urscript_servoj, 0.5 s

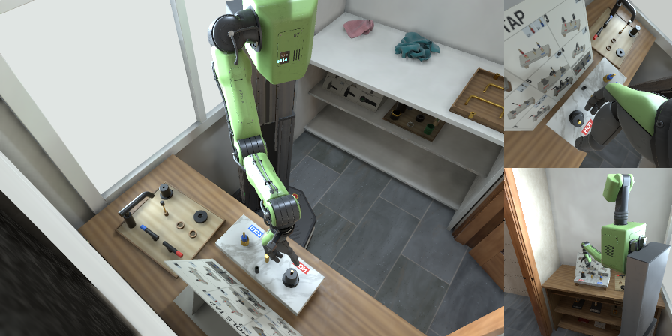R joints 31 1 81 -112 143, 580 -168 239, 48 35 -81, -64 -48 -59, 56, tips 15 11 124, 24 82 125, 6 82 125, -10 40 66. Torso joints 932. Camera 926 -350 1160, -59 16 -79, 30 95 -3
servoj([0.5439, 0.0118, 1.4089, -1.9587, 2.4939])
rq_move(107)
set_thumb([0.015, 0.011, 0.124])
set_index([0.024, 0.082, 0.125])
set_middle([0.006, 0.082, 0.125])
set_ring([-0.010, 0.040, 0.066])
set_torso([0.932])

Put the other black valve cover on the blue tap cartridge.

servoj([0.5434, 0.0145, 1.4090, -1.9587, 2.5015])
rq_move(106)
set_index([0.024, 0.082, 0.126])
set_middle([0.007, 0.082, 0.125])
set_ring([-0.010, 0.040, 0.067])
